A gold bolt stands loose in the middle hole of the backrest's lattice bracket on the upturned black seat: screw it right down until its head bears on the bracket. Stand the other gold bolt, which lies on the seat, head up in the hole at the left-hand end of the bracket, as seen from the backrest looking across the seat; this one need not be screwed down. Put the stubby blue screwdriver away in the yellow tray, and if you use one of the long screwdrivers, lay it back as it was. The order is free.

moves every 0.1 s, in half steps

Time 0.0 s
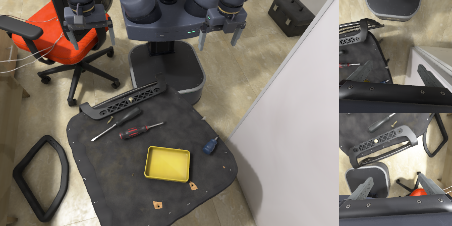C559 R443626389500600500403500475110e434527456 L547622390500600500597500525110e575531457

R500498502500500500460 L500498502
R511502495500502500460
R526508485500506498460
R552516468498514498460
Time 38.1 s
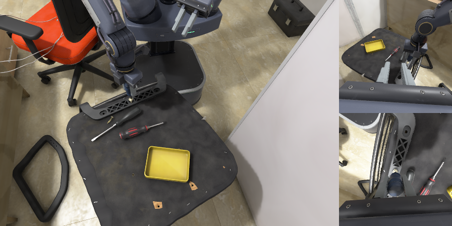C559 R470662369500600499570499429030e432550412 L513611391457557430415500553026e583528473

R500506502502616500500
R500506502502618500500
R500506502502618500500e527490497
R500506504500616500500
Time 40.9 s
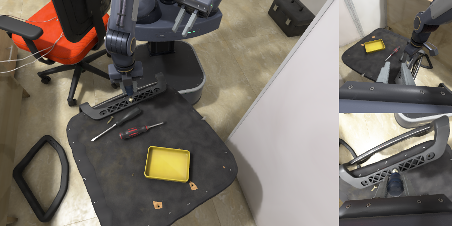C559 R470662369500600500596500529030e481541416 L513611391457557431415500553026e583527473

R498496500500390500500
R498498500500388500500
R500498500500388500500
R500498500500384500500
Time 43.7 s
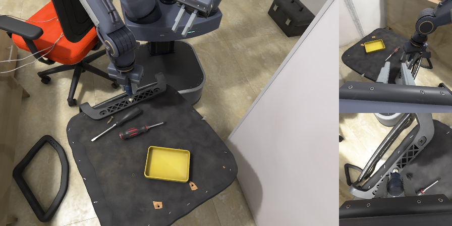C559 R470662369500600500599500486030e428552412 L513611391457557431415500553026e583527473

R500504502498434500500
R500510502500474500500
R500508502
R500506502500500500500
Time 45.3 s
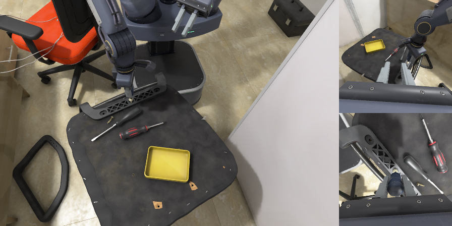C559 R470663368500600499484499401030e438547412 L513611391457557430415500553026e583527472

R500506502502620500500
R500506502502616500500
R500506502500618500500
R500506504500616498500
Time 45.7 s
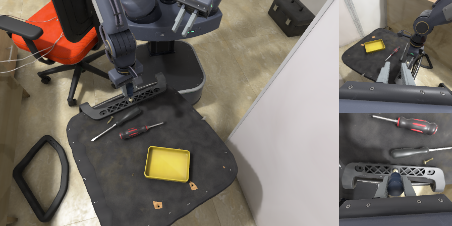C559 R470663368499600499416499446030e446544412 L513611391457557430415500553026e583527472

R500506504500616498500
R500506504500616498500e528496499
R500506504502618500500
R502506504502618498500
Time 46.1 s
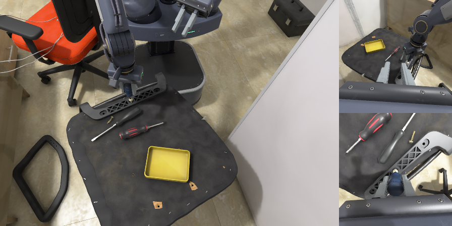C559 R470663368499600500403500526030e452542413 L513611391457557430415500553026e583527472

R502506504500618498500
R502506504500618498500
R502506504500618500500
R502506504500618500500
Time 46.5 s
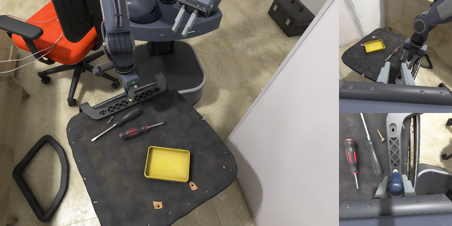C559 R470663368499600500454500589030e460541414 L513611391457557430415500553026e583527472

R502506504500616498500
R502506502500618498500
R502506502500616500500
R502506502500616500500
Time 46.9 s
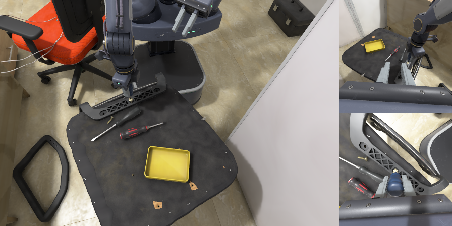C559 R470663369500600500536500593030e470541414 L513611391457557430415500553026e583527472

R502506502498616500500
R502506502498618500500e544508501
R502506502500620500500
R502504502500610500500
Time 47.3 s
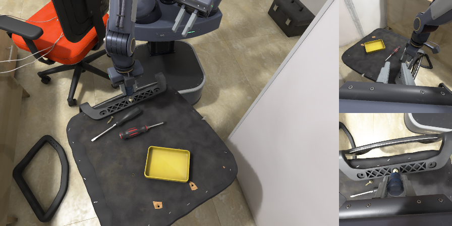C559 R470663369500600500593500536030e479542415 L513611391457557431415500553026e583528473

R502498502500570500500
R502492502498518500500
R500490500498460500500
R498494500500414500500
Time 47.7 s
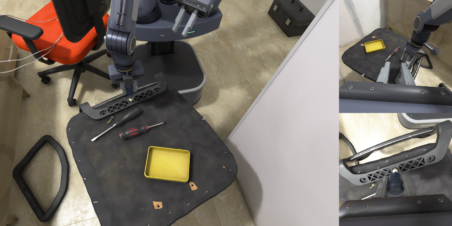C559 R470662369500600500593500537030e482542416 L513611391457557430415500553026e583528473

R498498500500392500500
R500498500500384500500
R500498500500386500500
R500498500500386500500
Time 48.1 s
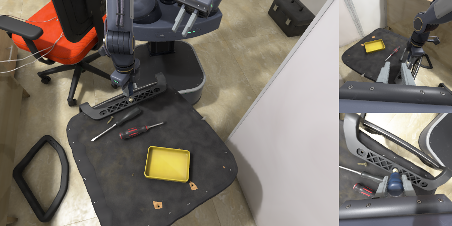C559 R470662369500600500534500594030e472540415 L513611391457557431415500553026e583527473

R500498500500388500500
R500498500500388500500
R500498500500388500500
R500498502500386500500
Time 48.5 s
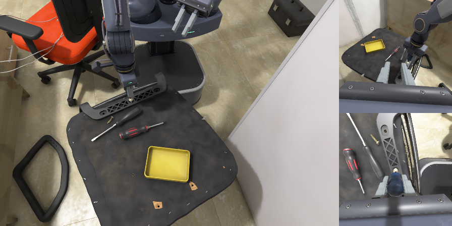C559 R470662368500600500454500589030e463540415 L513611391457557431415500553026e583527473

R500498502500386500500
R500498500500384500500e452508494
R502500500500386500500
R502498500500388500500
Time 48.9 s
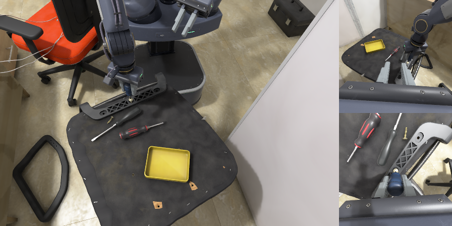C559 R470662368500600500403500524030e454541414 L513611391457557431415500553026e583527473

R502498502500386500500
R500498502500386500500
R500500502500388500500
R502498502500386500500
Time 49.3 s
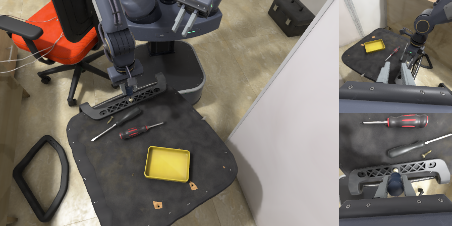C559 R470662368500600500417500444030e446543413 L513611391457557431415500553026e583527473

R502498502500384500500
R502498502500386500500
R500500502500386500500
R500500502500386500500
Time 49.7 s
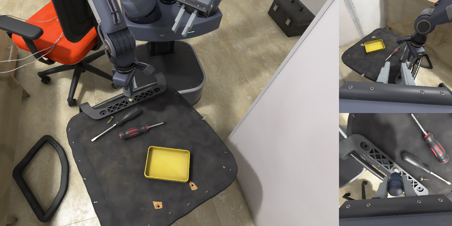C559 R470662368500600500486500401030e440546413 L513611391457557431415500553026e583527473

R500498502498384500500
R502498502498386500500
R500498504500386502500
R500498502500386502500
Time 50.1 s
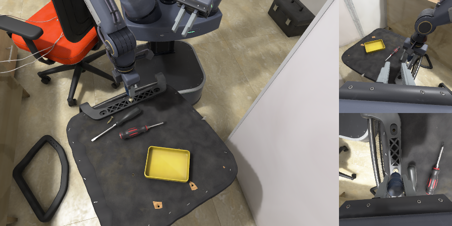C559 R470662369500600500563500423030e434549412 L513611391457557431415500553026e583527473

R500498502500384500500
R500498502500384500500
R500498502500386500500
R500500502500392500500
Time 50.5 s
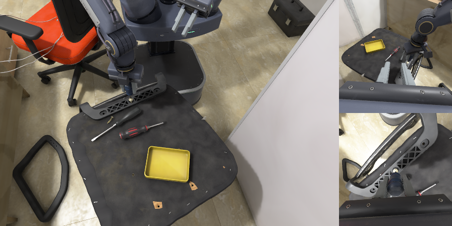C559 R470662369500600500600500496030e429552412 L513611391457557431415500553026e583527473

R500506502500432500500
R500512502500476500500
Re493512493
R500506500
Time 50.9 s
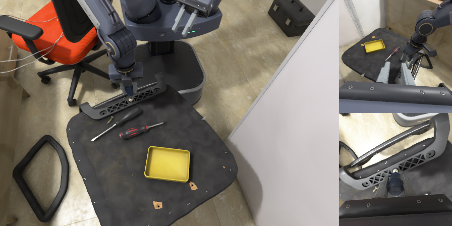C559 R470663369499600500599501516030e427554411 L513611391457557430415500553026e583527472

hold
hold
R500506502498546500500
R502506502498594500500
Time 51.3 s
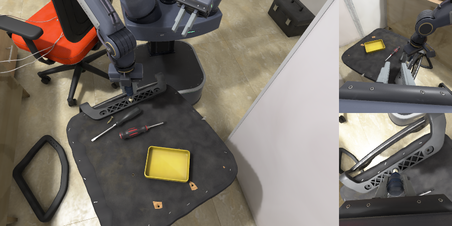C559 R470663369500600500600500495030e427554411 L513611391457557431415500553026e583527472

R502506500500616500500
R502506500500618498500
R500506500498618498500
R500506502498618500500
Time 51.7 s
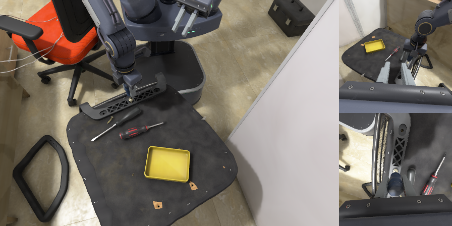C559 R470663369500600500563500422030e432550411 L513611391457557431415500553026e583527472

R500506500500616500500
R500504500500616500500
R500504500500618500500
R500504502500618500500
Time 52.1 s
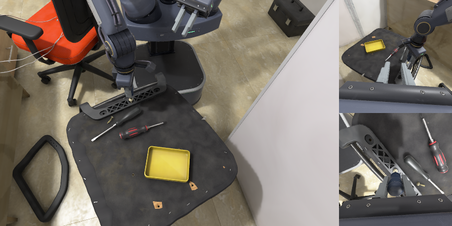C559 R470663368500600500484500401030e439547412 L513611391457557430415500553026e583527472

R500504502500618500500
R500504502500616500500
R500504502500618500500
R500504502500618500500
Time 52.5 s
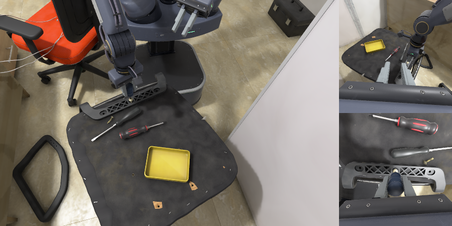C559 R470663368500600500416500446030e446544412 L513611391457557430415500553026e583527472

R500504502500618500500
R500504502500616498500
R500504502500618498500
R500504502500618500500
